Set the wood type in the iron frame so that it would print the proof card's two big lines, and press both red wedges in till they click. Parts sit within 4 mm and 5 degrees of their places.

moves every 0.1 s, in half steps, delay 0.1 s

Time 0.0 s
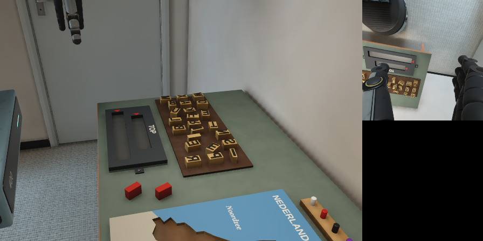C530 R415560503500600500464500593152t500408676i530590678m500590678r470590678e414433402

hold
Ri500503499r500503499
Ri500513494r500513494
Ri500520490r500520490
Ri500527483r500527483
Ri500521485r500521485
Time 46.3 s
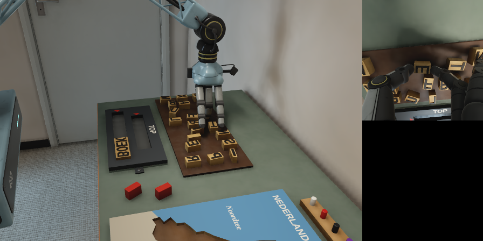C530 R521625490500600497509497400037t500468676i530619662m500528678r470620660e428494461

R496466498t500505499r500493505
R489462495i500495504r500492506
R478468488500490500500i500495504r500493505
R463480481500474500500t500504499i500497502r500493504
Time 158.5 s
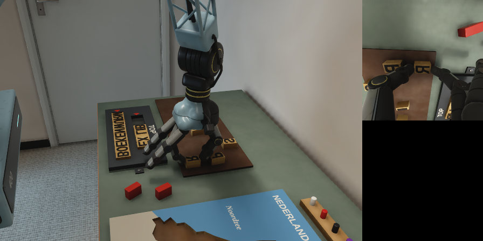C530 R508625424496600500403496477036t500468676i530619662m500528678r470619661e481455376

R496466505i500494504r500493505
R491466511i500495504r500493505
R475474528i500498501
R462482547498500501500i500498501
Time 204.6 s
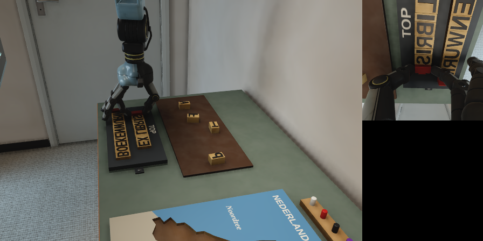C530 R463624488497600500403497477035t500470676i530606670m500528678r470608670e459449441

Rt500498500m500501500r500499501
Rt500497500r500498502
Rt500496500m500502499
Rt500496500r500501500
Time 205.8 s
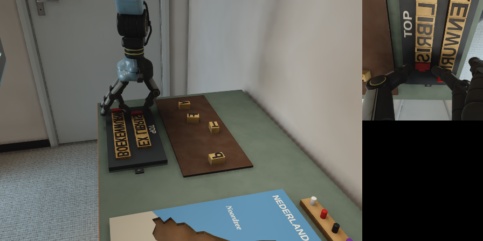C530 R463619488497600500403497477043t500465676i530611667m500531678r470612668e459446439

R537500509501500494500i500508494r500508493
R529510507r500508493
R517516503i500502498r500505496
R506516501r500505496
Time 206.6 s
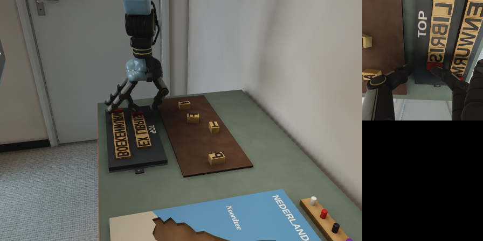C530 R470621490500600501403500477041t500466676i530622659m500530676r470623659e462448439

R500534500
R503538501i500502498m500503505
R506540501m500504506
Rm500504507
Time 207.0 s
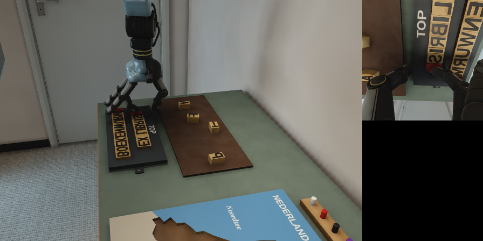C530 R470622490499600500403499477041t500466676i530622660m500531674r470623659e463449439

Ri500505496m500505508
Rm500505509
Ri500503497m500506509
R503524501t500494500m500513509
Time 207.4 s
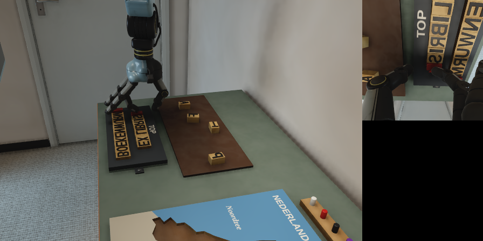C530 R470622490498600500403498477041t500466676i530624657m500531674r470623659e465450438

R503500501t500491500m500519508e460486519
R502480499t500488500m500525506e458470509
R496462498t500488500m500530503e461462499
R497444495t500489500m500518498e470452487
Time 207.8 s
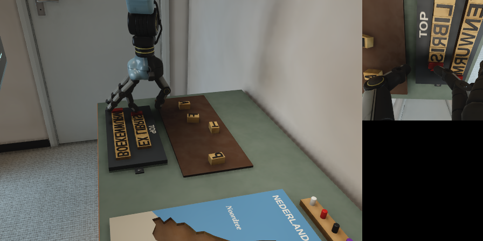C530 R471619490499600500403499477062t500458676i530625657m500544682r470623659e463447438

R498436489501500497500m500500496e478446474
R496438479m500492496
R492442462m500492498
R489444443
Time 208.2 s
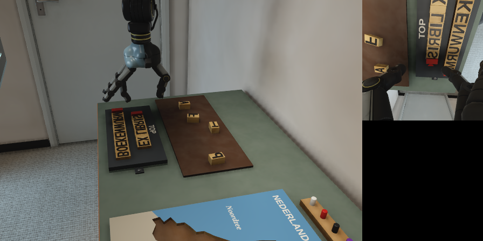C530 R470607488501600501403501477082t500448676i530625657m500554679r470623659e458437433

R486446428
R484448417
R480450412
R480452412
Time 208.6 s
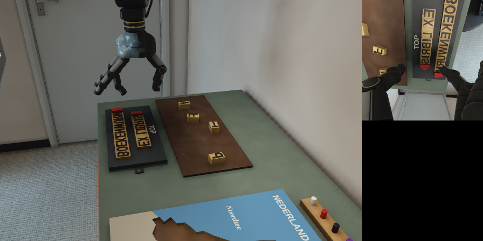C530 R467596474501600501403502477079t500448676i530625657m500551678r470623659e455424422

R482456418
R485462431
R488472446
R492482467
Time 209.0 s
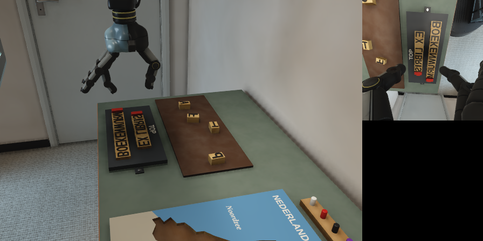C530 R464587458502600501403502477079t500448676i530625657m500551678r470623659e451413409

R496494486
hold
hold
hold
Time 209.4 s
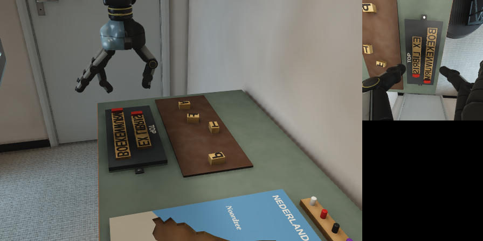C530 R463585453501600501403501477079t500448676i530625657m500551678r470623659e449410405

hold
hold
hold
hold
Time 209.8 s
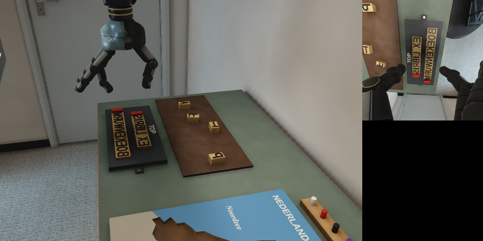C530 R463585453501600501403501477079t500448676i530625657m500551678r470623659e450411405

hold
hold
hold
hold
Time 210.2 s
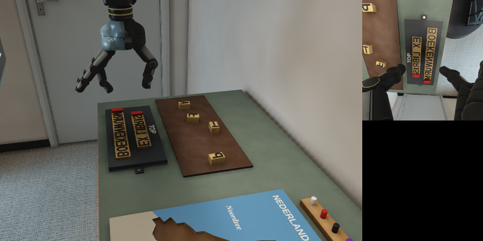C530 R463585453501600501403501477079t500448676i530625657m500551678r470623659e450411405

done
